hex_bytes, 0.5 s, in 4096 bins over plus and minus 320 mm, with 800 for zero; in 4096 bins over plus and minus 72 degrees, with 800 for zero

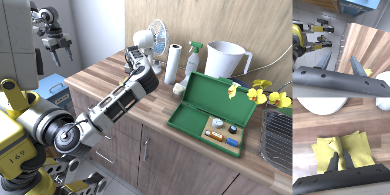R -16 550 832, 10 97 23, 92 0 -40, 19. L -376 411 766, 11 99 -7, 51 0 86, 60. Base. Camera 573, 4 62 78, 100 -7 0

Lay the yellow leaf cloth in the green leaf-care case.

8027FF7F8800800800FFF80080080080080080073C800800800
